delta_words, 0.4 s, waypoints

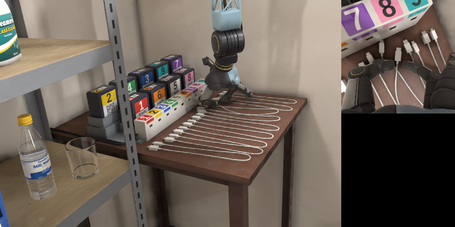R 129 475 1238, -10 89 44, 88 -13 47, 17, tips 0 -21 157, 30 125 157, 0 20 160, -30 125 157. Base. Camera 484, -3 37 93, 100 9 0

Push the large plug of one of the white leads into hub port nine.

R left 3 down 3 away 4 tipaway 0 open 8t500492505i500500500m500500500r500500500 B500500500
